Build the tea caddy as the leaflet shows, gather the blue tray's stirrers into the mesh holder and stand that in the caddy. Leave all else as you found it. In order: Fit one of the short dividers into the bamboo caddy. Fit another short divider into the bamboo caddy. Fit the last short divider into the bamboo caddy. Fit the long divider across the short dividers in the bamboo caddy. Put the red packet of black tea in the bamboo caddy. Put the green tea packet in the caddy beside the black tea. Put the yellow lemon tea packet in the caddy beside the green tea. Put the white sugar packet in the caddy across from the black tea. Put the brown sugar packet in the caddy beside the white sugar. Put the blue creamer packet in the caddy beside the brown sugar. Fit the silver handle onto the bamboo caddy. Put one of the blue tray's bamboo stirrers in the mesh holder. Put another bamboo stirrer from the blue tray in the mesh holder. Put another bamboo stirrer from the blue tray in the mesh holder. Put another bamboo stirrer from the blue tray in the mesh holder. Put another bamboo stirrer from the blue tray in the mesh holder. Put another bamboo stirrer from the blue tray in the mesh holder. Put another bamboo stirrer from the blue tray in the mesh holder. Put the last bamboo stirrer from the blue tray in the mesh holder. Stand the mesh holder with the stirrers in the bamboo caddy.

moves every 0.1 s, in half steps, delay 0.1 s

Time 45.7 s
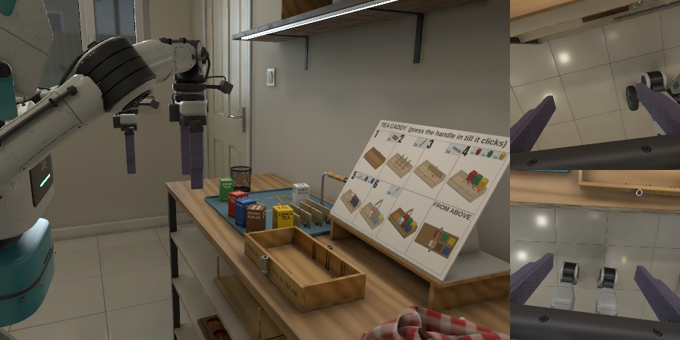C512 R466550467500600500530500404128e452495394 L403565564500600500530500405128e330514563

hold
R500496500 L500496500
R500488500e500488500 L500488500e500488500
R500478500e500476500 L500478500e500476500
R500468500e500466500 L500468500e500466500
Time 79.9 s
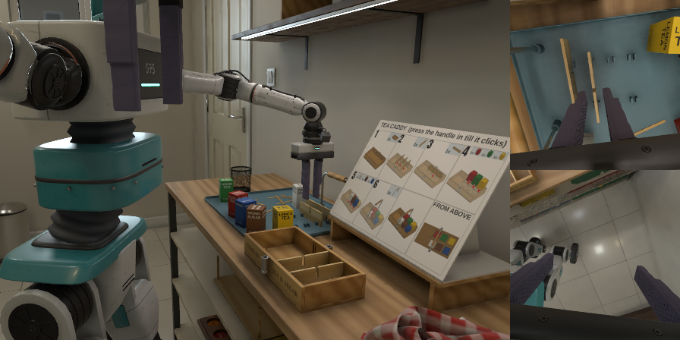C512 R472504365500600500488500401128e416471327 L546586553500600500408500461026e479499581

hold
hold
L501514502
L501528502
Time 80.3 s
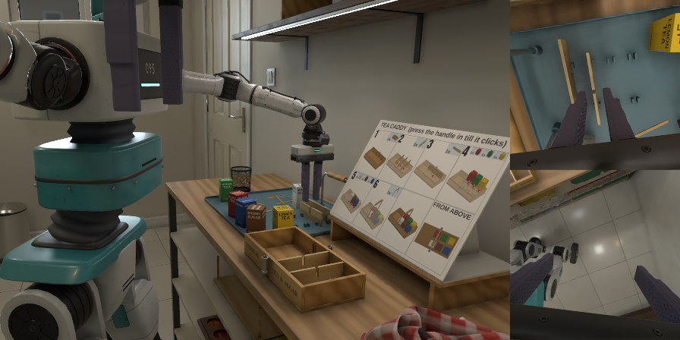C512 R471504365500600500488500401128e416471327 L546587553500600500408500462026e479500581

L501534502
L501532502
L501528502
L500522500
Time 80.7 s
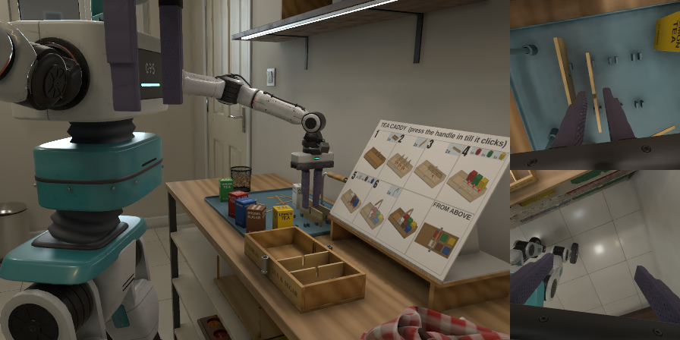C512 R471504365500600500488500401128e416471327 L546594554500600500408500462026e480502580

L499512498
L500504500
L500500500
L500500500500500500474
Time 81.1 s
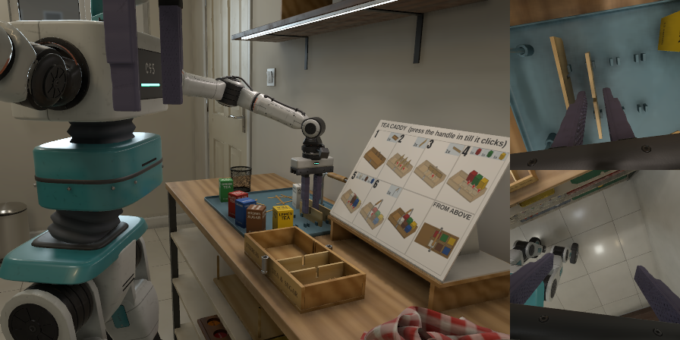C512 R471504365500600500488500401128e416471327 L546597554500600500408500461026e481504580

hold
hold
hold
hold
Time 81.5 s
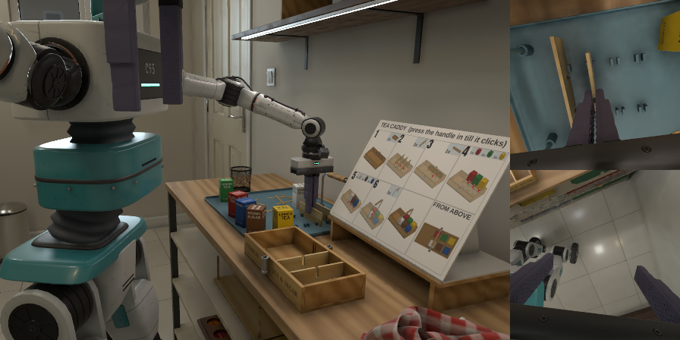C512 R471504365500600500488500401128e416471327 L546597554500600500408500462004e481504580

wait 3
L500484500
L500464500e493480507
L500446500e496474508
L497434499500496500500
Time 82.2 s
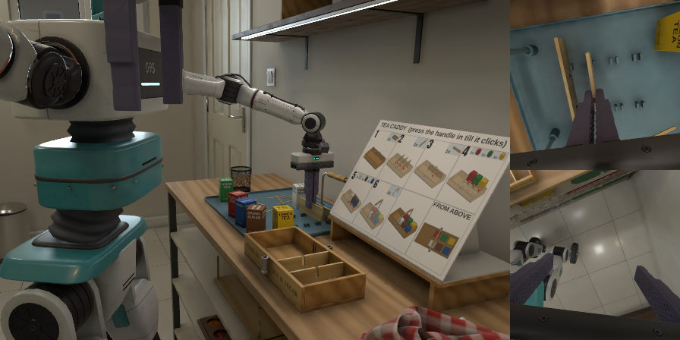C512 R471504365500600500488500401128e416471327 L546592554500600500408500462004e480502580

L495422496500482500500
L491414489501470502500
L482418476499466503500
L476426461498464501500
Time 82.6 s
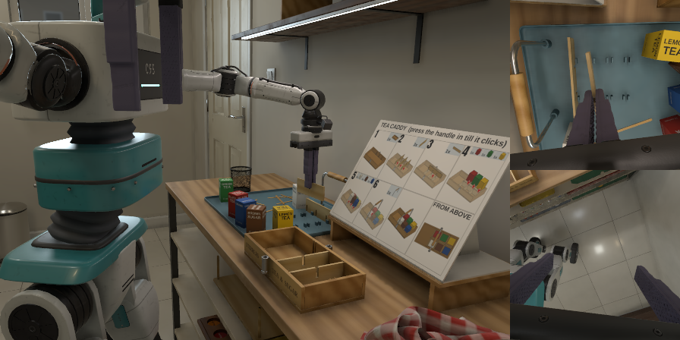C512 R471504365500600500488500401128e416471327 L545574552500600500415500447004e478496583

L471436449500464500500
L469446439501466502500e504476495
L467458428499466503500
L468466423498464501500
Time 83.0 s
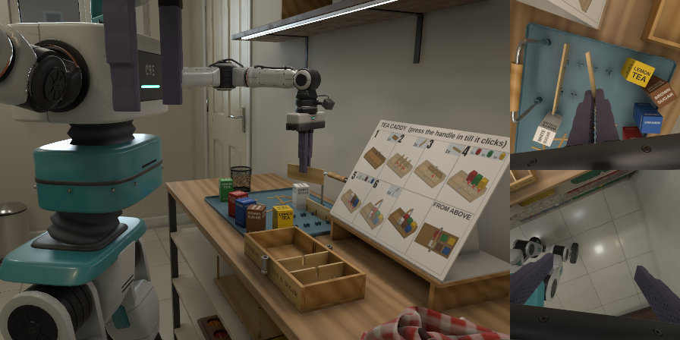C512 R471504365500600500488500401128e416471327 L538561540500600500432501426004e477491584

L469476420498464501500
L471484416498464501500
L474492414500464500500
L477496414500464500500
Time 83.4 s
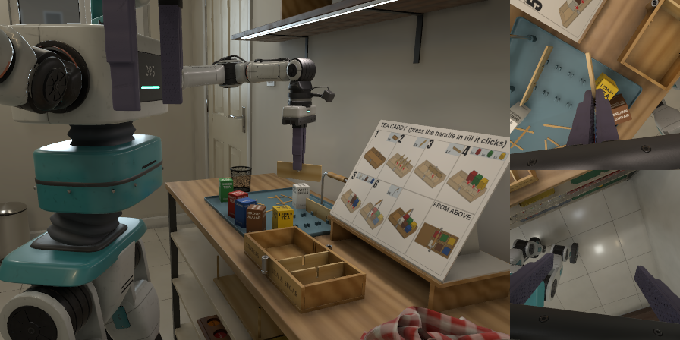C512 R471504365500600500488500401128e416471328 L531556522500600500455500411004e482489580

L479502413498466501500
L479506413498466501500e541492454
L481512414498464501500e542496448
L484520415500464500500e540500447
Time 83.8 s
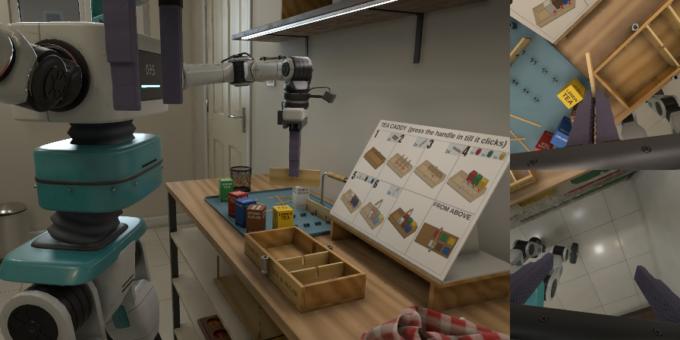C512 R471504365500600500488500401128e416470327 L526557500500600500484500401004e493487567

L487530415499464498500e537506444
L489536418499464498500
L489546426498464501500
L493556435498464501500
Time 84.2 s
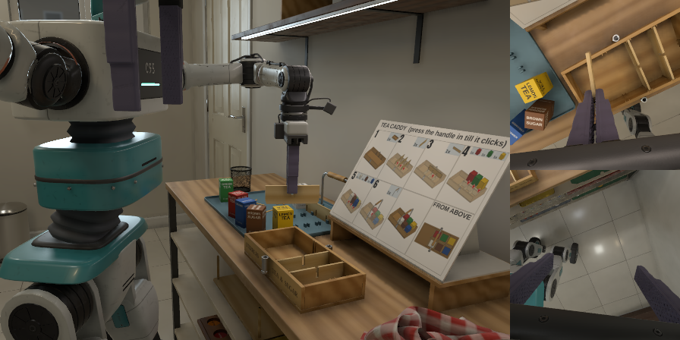C512 R471504365500600500488500401128e416471327 L524563484500600501508501400004e500489556

L495566448499466498500
L497570463499468498500
L498560479499474498500
L500542493499482498500e501516494
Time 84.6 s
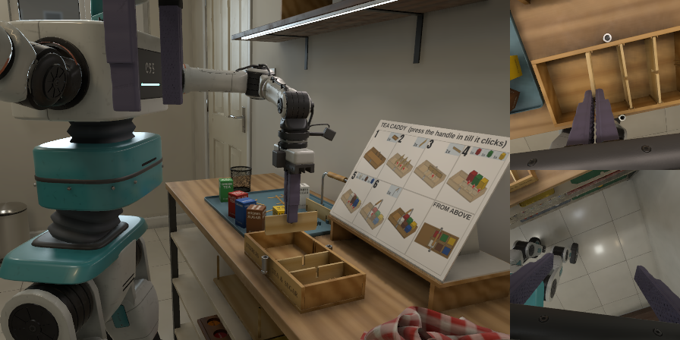C512 R471504365500600500488500401128e416471327 L523579473500600501535501406004e505498544

L500522500
hold
hold
hold
L501504502
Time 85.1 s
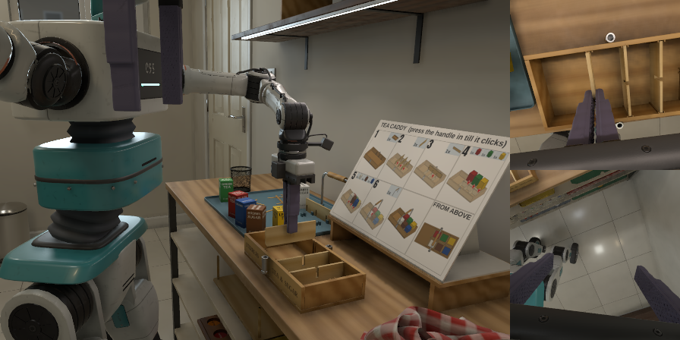C512 R471504365500600500488500401128e416471327 L522582473500600500538500408004e505499544

L501510502
L500514500
L502514499
L502516499
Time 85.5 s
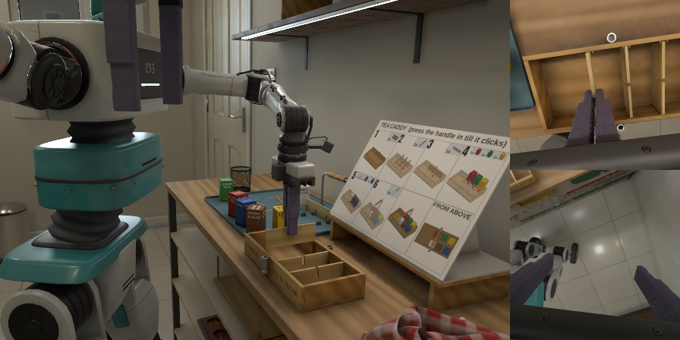C512 R471504365500600500488500401128e416471327 L523584473500600500538500408004e505500544

L500518500
L500526500
L500532500
L500532500
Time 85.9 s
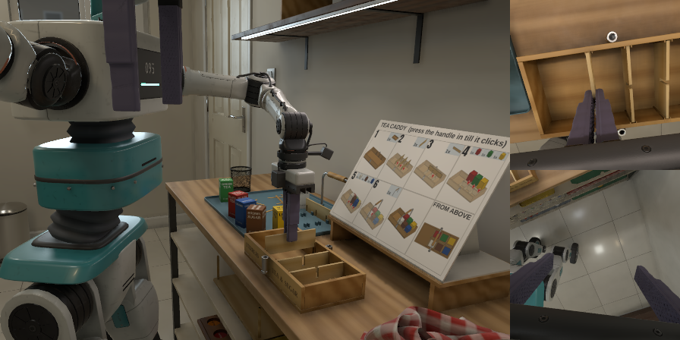C512 R471504365500600500488500401128e416471327 L523589473500600500538500408004e505502543

L500530500
L500524500
L500518500
L500510500
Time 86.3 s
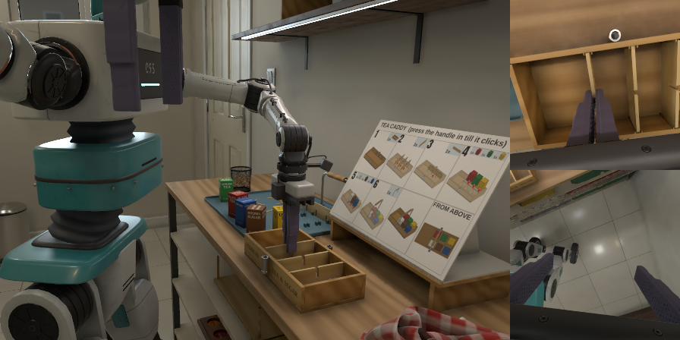C512 R471504365500600500488500401128e416471327 L523595473500600500538500407004e504506543

hold
hold
L500500500500500500518
hold
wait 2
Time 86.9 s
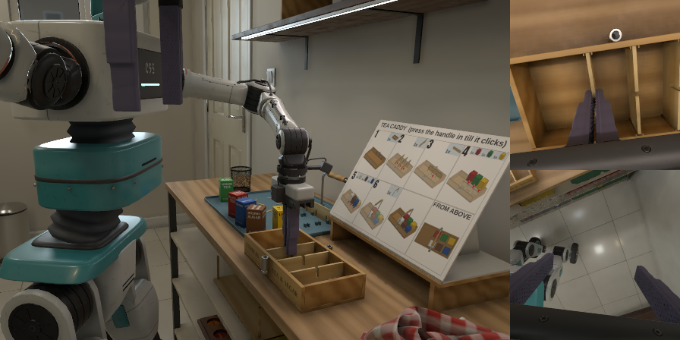C512 R471504365500600500488500401128e416471327 L523596473500600500538500407005e504507542

hold
hold
hold
hold
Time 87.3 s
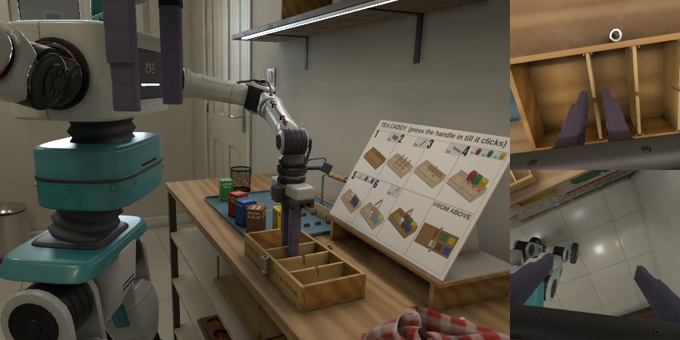C512 R471504365500600500488500401128e416471327 L523596473500600500538500407022e504507542

hold
L500482500
L500462500e503472505
L501442502500508500500
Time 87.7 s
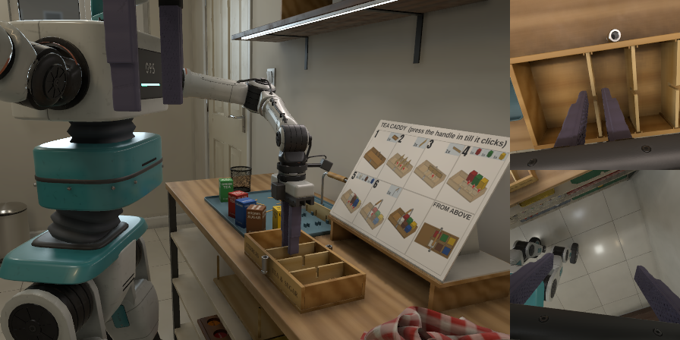C512 R472504365500600500488500401128e416471327 L523593473500600500538500407022e504506543

L503428508501518502500
L511416524501526502500
L518412541500532500500
L526420557500536500500
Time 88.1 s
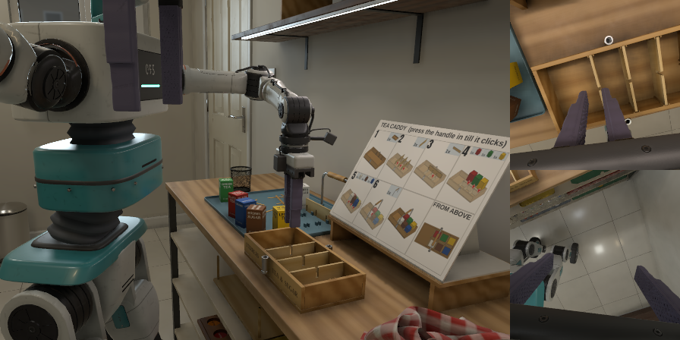C512 R471504365500600500488500401128e416471327 L524576477500600500523500403022e504497547

L530434571500538500500
L535446582501538502500e469470559
L535458589501538502500
L536468594501538502500
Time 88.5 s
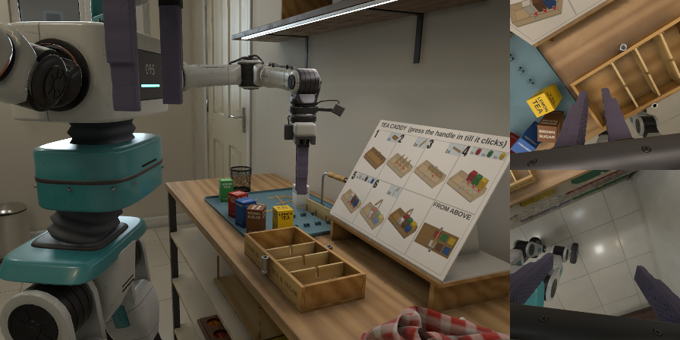C512 R471504365500600500488500401128e416471327 L532561496500600499491499400022e496489562

L535474597502538499500
L535480597502536499500
L535488597500538500500
L535496599500538500500e468496535
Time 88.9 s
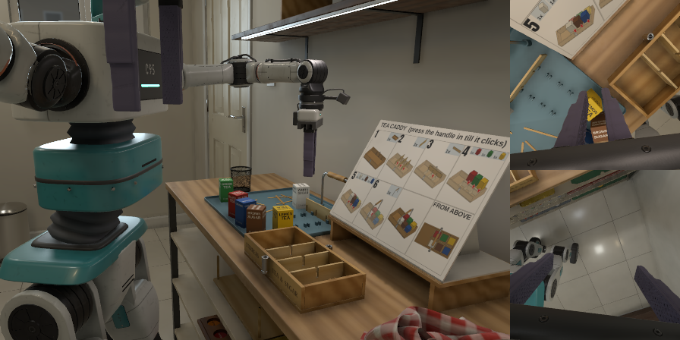C512 R471504365500600500488500401128e416471327 L539557515500600499466500406022e490489571

L533502601502538499500
L533508601502538499500
L530516600503538501500
L528528597502538499500
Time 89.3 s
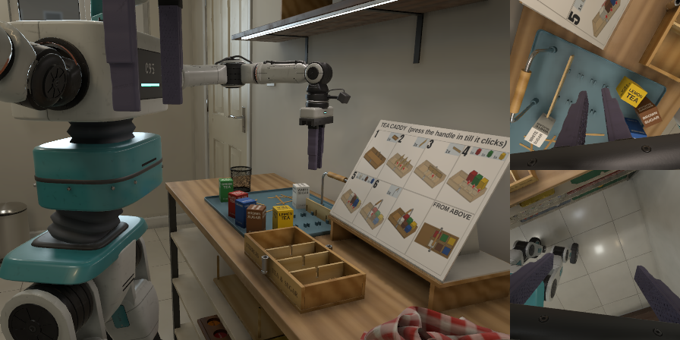C512 R471504365500600500488500401128e416471327 L547558540500600499438499422022e483490579

L525540592502538499500
L522556584502538499500
L519570572502538499500
L512582554502536499500e502520499
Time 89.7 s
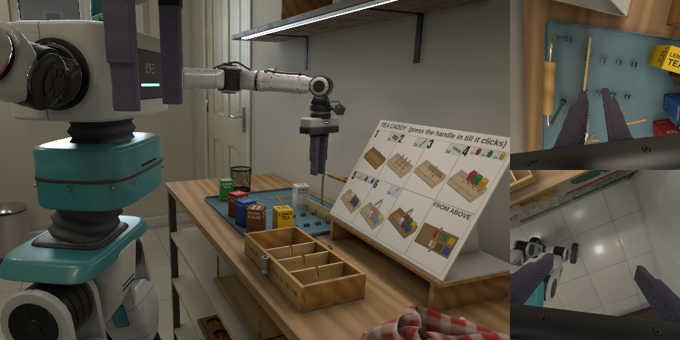C512 R471504365500600500488500401128e416471327 L552568557499600500420499440022e481493580

L508584533502532499500
L504566517501526497500
L502546506501518497500
L501522502500508500500
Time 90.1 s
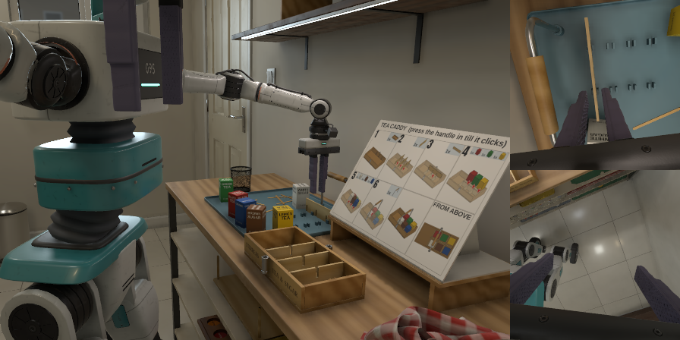C512 R472504365500600500488500401128e416471327 L553584564500600500409500459022e482499579

L502506499500502500500
hold
hold
L503514491
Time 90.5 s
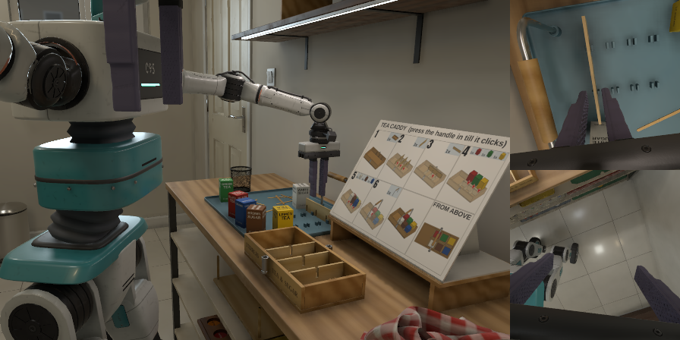C512 R471504365500600500488500401128e416471327 L553586564500600500408500461022e482500579

L508528480
L509534477
L508532480
L506528484
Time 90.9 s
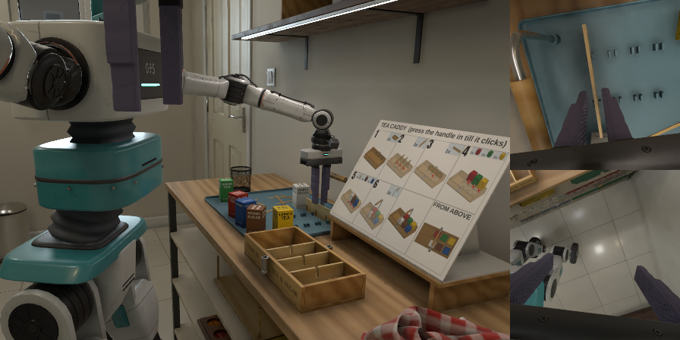C512 R471504365500600500488500401128e416471327 L555593559500600500408500461022e485503576

L506522487
L503514493
hold
hold
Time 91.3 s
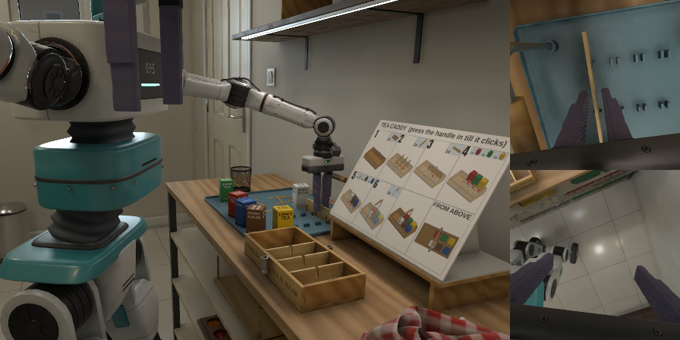C512 R471504365500600500488500401128e416471327 L556596558500600500408500461022e486505574

L500498500500500500478
hold
L500500500
hold
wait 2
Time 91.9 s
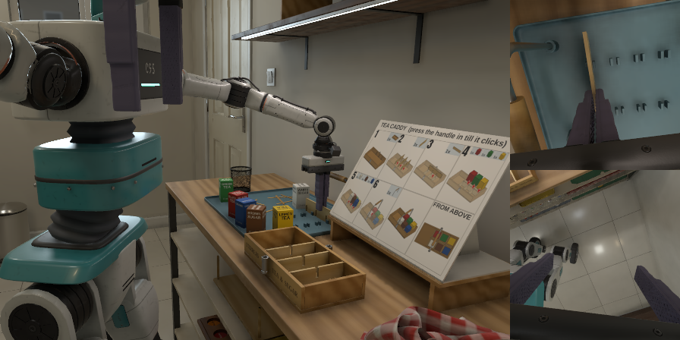C512 R471504365500600500488500401128e416471327 L556596558500600500408500461004e486504574

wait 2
L500482500
L500462500
L500442500
L495430496e490466514
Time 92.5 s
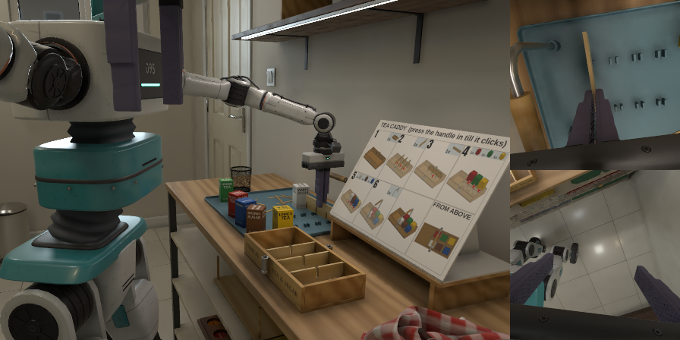C512 R472504365500600500488500401128e416471327 L556592558500600500408500461004e486503575

L478424481e483460521
L457426461
L444440441
L442458426
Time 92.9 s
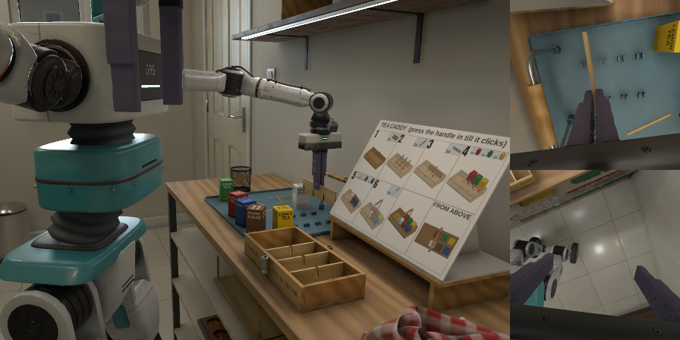C512 R471504365500600500488500401128e416471327 L549574552501600500408501461004e480494581

L445472414
L451480408
L458486401
L464488399e532490472
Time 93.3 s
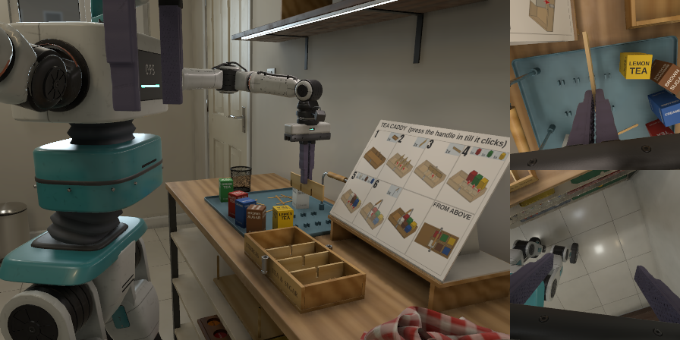C512 R471504365500600500488500401128e416471327 L538568532501600501408501461004e481493580

L469492398e541492461
L474494395e546496453
L480498393498502501500e547496447
L485498395
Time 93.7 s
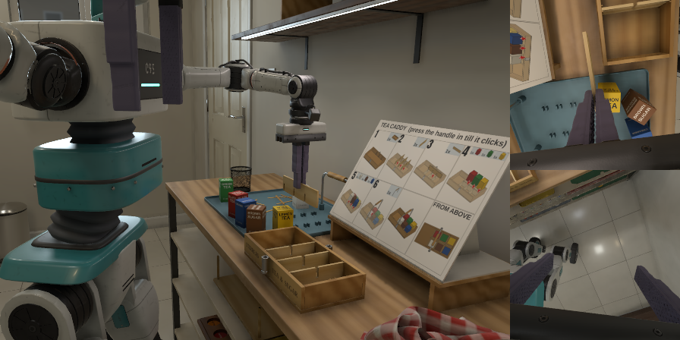C512 R471504365500600500488500401128e416471327 L532567512500600501408500461004e488492573

L488500395
L493504395
L497508394
L500512395e539504410
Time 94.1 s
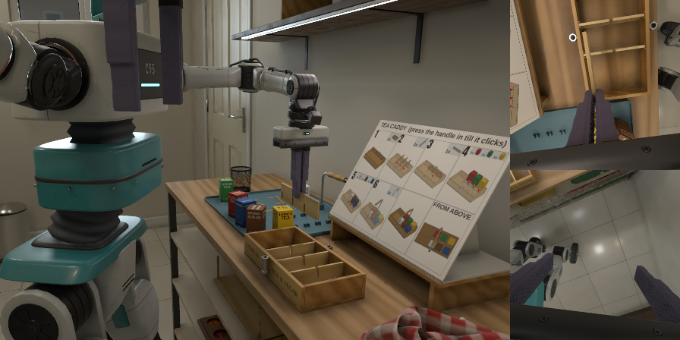C512 R471504365500600500488500401128e416471327 L529567489499600501408500462004e500492557

L503516395e533504404
L507524397e526510406
L509538408
L509546422
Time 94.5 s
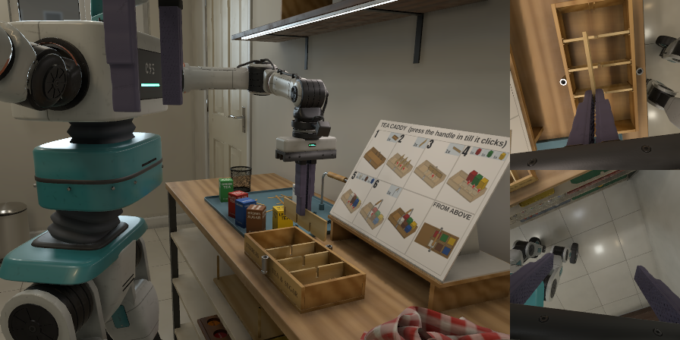C512 R471504365500600500488500401128e416471327 L530572462499600501408499462004e508495531

L506546451
L505540478
L504522495
L500506500
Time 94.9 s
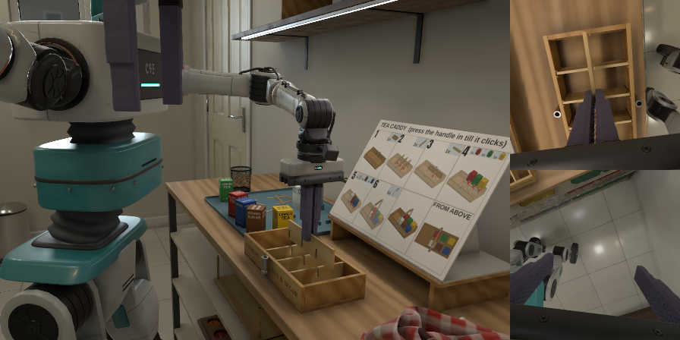C512 R471504365500600500488500401128e416471327 L531580453499600500408500462004e508500523

hold
hold
L501506502500502500500
L501510502
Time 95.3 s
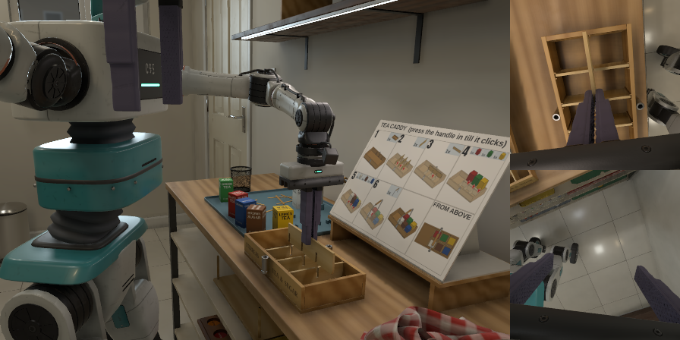C512 R471504365500600500488500401128e416471327 L531581453500600500408500462004e508500524

L501514502
L501516502
L500518500
L499520498
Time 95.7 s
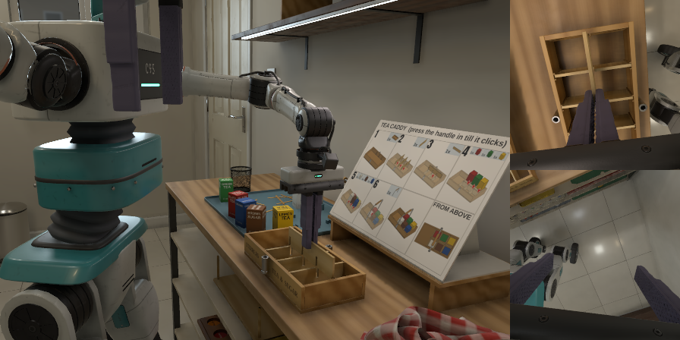C512 R471504365500600500488500401128e416471327 L531585453500600500407500462004e508503523

L500522500
L500522500
L500518500
L500516500
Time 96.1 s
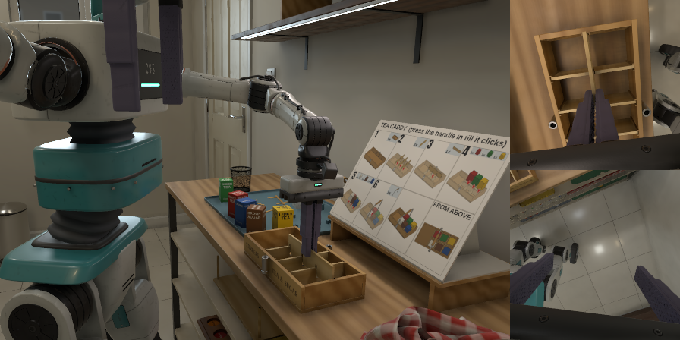C512 R471504365500600500488500401128e416471327 L531589453500600500407500463004e508505523

L500516500
L500520500
L500522500
L500520500
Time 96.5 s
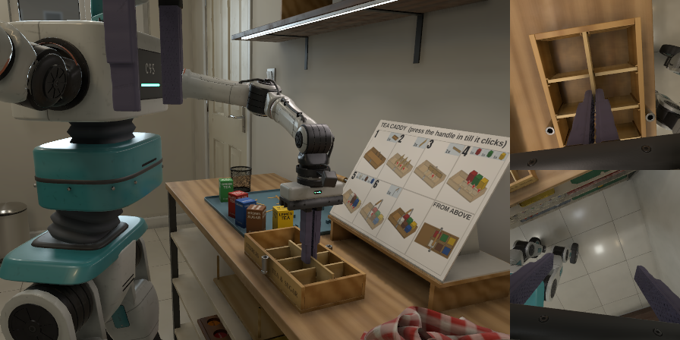C512 R471504365500600500488500401128e416471327 L531593453500600500407500462004e507507522

hold
L500502500
hold
hold
L500502500500500500518
L500500500
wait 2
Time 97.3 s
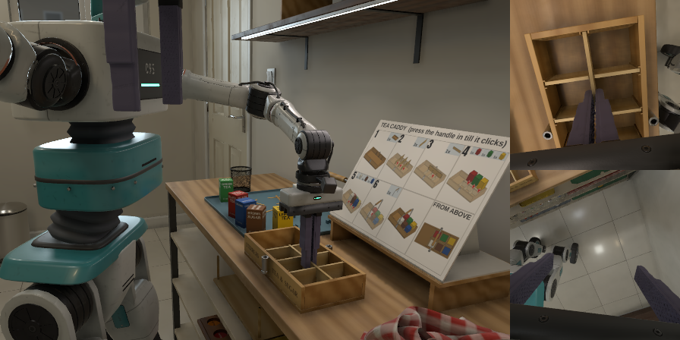C512 R471504365500600500488500401128e416471327 L531595453500600500407500463004e507508522

hold
hold
hold
hold
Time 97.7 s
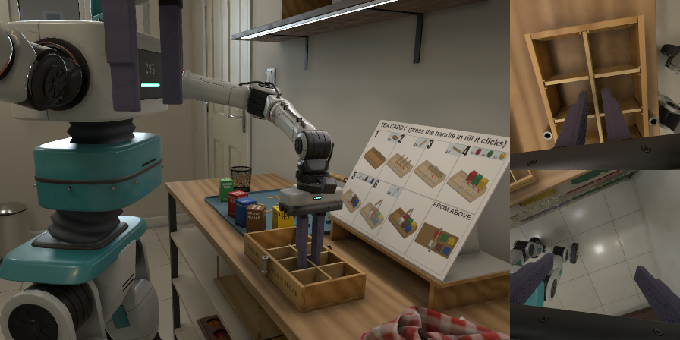C512 R471504365500600500488500401128e416471327 L531595453500600500407500462022e507508522

hold
L500482500e503484501
L501464502500500500540e505470504
L501446509500498500540e504468517
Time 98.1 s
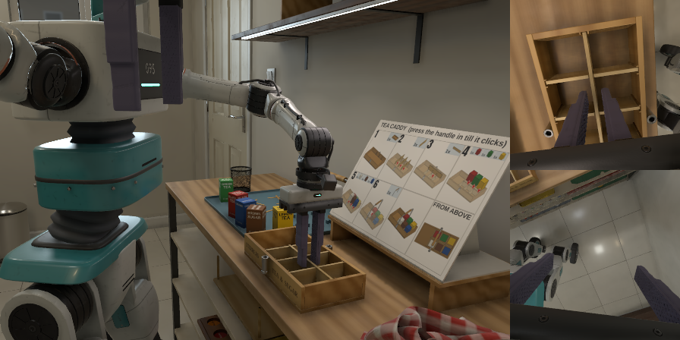C512 R471504365500600500488500401128e416471327 L531591453500600500407500462022e508505522

L495438522500496500540
L493442555500494500538
L487454583500494500500
L483466598501492502500
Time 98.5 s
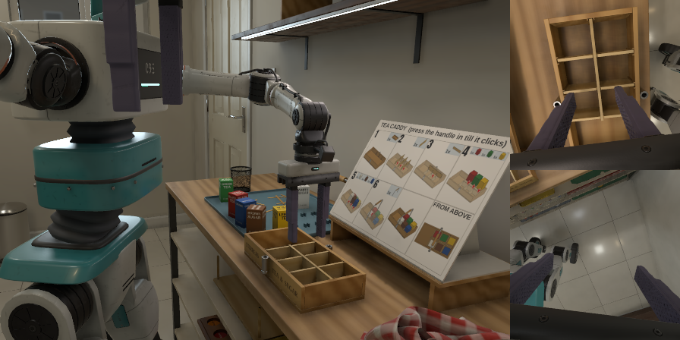C512 R471504365500600500488500401128e416471327 L530580462500600500409500459062e508500530

L480476600501492502500e475478596
L476482602501492502500e468480593
L475484603501492502500e459484594
L472488603501492502500
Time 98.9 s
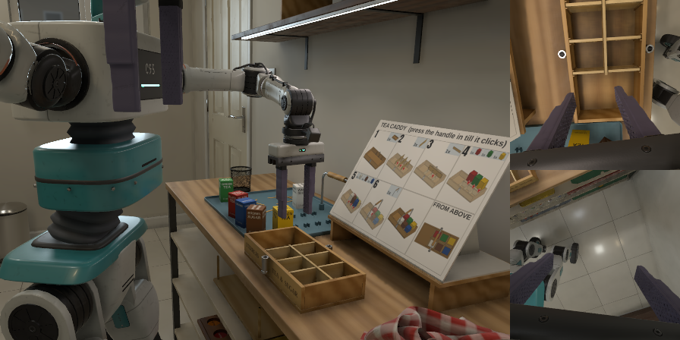C512 R471504365500600500488500401128e416471327 L525575484500600500411500454062e502495552

L469490602501492502500
L466492601501492502500
L465490600501492502500
L464492598501492502500
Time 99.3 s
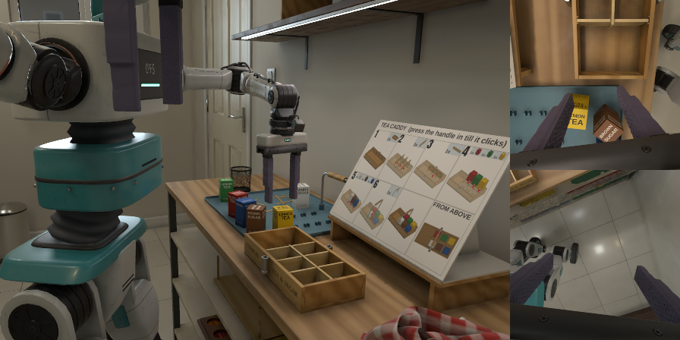C512 R471504365500600500488500401128e416471327 L518572507500600499414500448068e489494573

L461494597503492501500
L457494598503492501500
L456494596500492500500
L455498595500490500500
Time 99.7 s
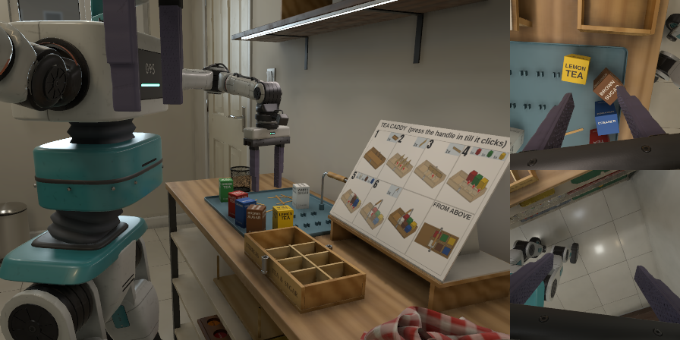C512 R471504365500600500488500401128e416471327 L509571529500600500418500443068e469494589

L449502594501490502500
L448504592501492502500
L446508589501492502500
L447520583501492502500e395504507
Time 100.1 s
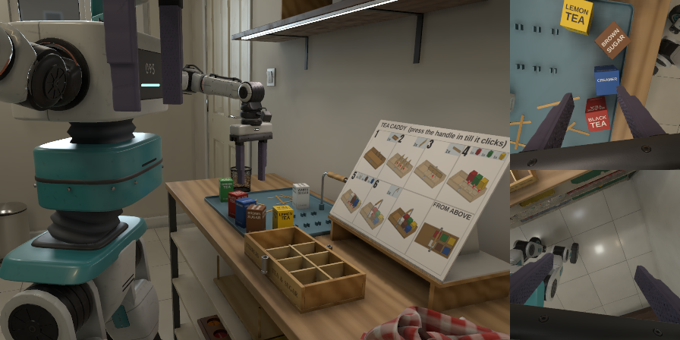C512 R471504365500600500488500401128e416471327 L496571552500600499422500437068e437495598

L451532571503494501500e409506500
L466536546503494501500e446504498
L483534521
L496522508
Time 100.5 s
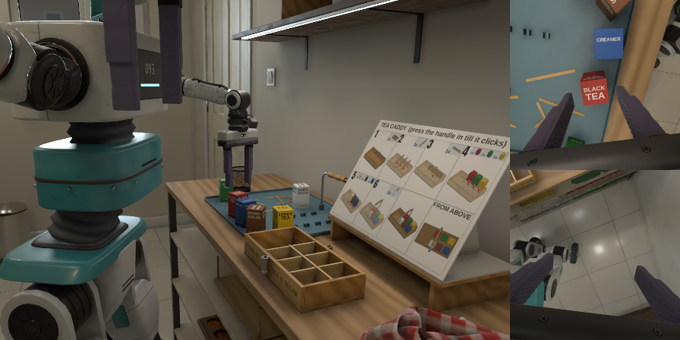C512 R471504365500600500488500401128e416471327 L489578563500600500425500434068e424496598

L499508503
hold
hold
L502514499
L502530499500502500500
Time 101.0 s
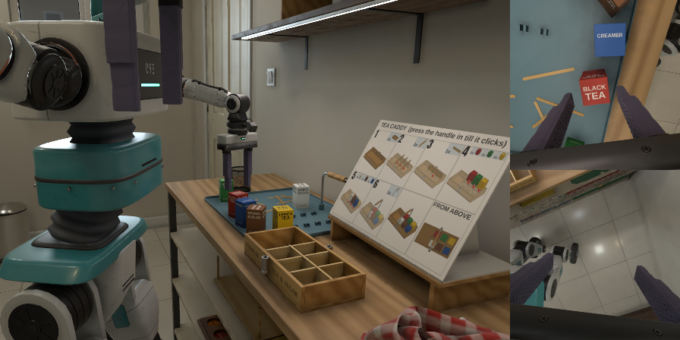C512 R471504365500600500488500401128e416471327 L488580563500600500425500434068e424495598

L500536500500504500500
L500534500
L500530500
L500524500
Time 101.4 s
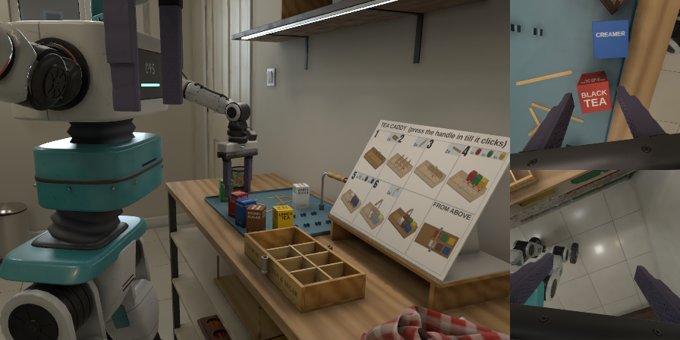C512 R471504365500600500488500401128e416471327 L488587563500600500424500435068e427495599

L500512500
hold
hold
L500500500500500500476
hold
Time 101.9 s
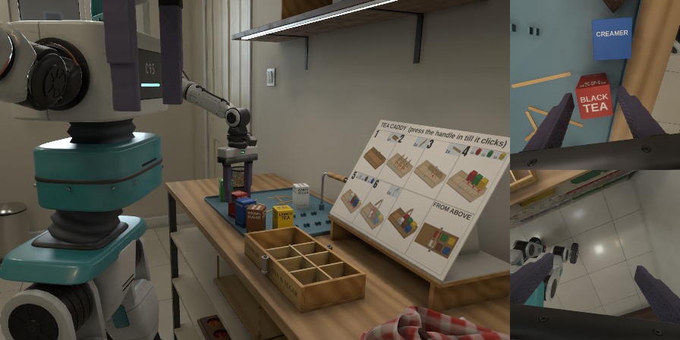C512 R471504365500600500488500401128e416471327 L488590563500600500424500435068e428495599

hold
hold
hold
hold
hold
